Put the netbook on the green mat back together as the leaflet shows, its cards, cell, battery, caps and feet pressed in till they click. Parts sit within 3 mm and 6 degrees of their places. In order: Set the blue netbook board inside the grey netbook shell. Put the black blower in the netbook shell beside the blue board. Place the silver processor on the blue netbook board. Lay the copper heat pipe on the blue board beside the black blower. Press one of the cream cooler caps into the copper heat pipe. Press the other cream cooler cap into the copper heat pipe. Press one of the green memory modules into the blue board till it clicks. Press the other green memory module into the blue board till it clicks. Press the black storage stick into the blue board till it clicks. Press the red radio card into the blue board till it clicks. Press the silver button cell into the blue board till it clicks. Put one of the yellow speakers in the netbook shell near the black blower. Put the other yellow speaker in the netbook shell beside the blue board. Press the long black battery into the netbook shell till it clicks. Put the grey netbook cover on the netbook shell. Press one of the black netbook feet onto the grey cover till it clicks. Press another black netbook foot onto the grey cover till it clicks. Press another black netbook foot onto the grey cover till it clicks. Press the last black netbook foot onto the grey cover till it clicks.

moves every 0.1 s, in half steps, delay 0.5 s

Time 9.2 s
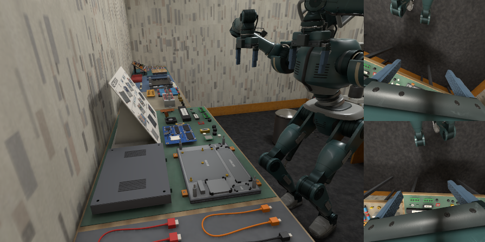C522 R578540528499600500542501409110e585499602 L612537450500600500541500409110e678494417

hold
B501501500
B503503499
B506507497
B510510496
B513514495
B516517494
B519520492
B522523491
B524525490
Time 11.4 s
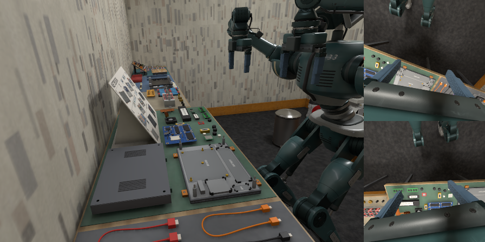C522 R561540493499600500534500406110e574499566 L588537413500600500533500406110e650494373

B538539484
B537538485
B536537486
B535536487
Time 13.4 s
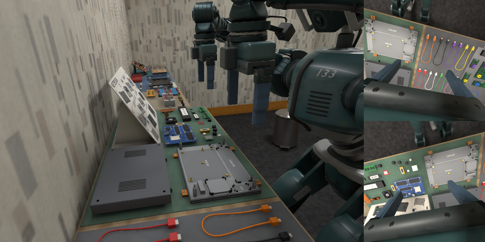C522 R520540433499600500517501401110e546499503 L533537349500600500516500401110e588494300

hold
R502500499
R503500493496502498500
R507502486490504495500
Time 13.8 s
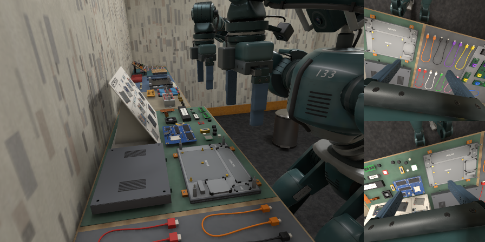C522 R520540433499600500517500401110e546499502 L532537349500600500516500401110e587494299

R512502478485506491500e502504506
R518502469481508489500e503502505
R521498463477512486500e502502506
R525496455472516483500e501506509
R528490448467518479500e500510512
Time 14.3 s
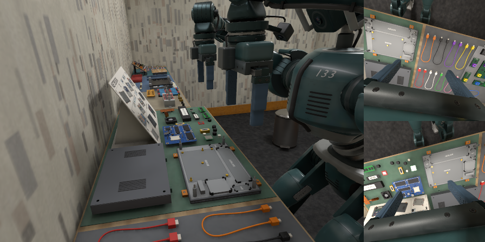C522 R520540431500600498516498401110e546499502 L532537349500600500516500401110e587494299

R530482440461522473500e502512513
R530472435458526468500e503510515
R528462434457530463500e503512515
R525448431454534458500e504514517
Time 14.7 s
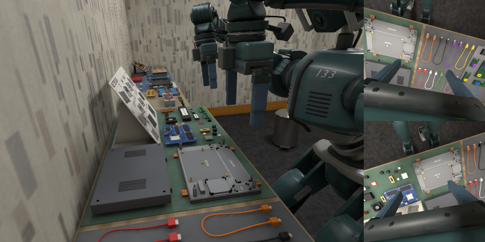C522 R524540425508598483508483402110e546500503 L532537349500600500516500401110e587494299

R516436432452540452500e505516518
R505424437451544446500e505516518
R490414444452546441500e506516520
R472406454449550433500e506516520
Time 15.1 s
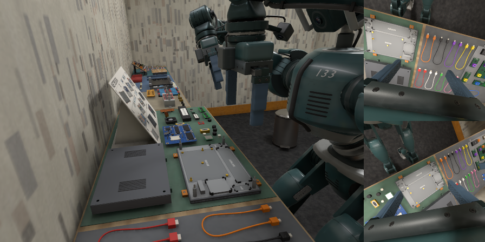C522 R530536412522587455486457411110e546502506 L532537349500600500516500401110e587494299

R452404467450554427500e505520523
R431406483453556421500e505522523
R412414500455558417500e507520522
R392430518455558412500e510520522
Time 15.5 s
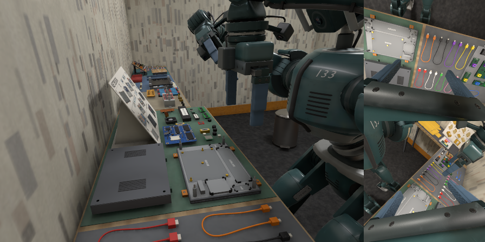C522 R533522398529556422445443439110e547504509 L532537349500600500516500401110e587494299

R378452536456560407500e510522522
R372480552458560403500e510522522
R387502554459556397500
R431520526465544391500
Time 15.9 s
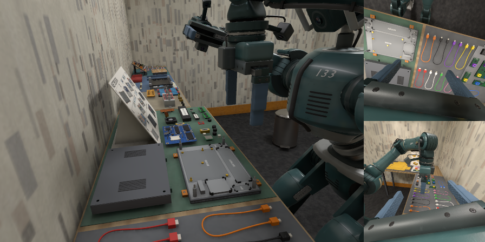C522 R522503392512512402405472485110e548508513 L532537349500600500516500401110e587494299

R491528482467530388500
R528536458471524390500
R514550481471532390500
R467562531468550392500
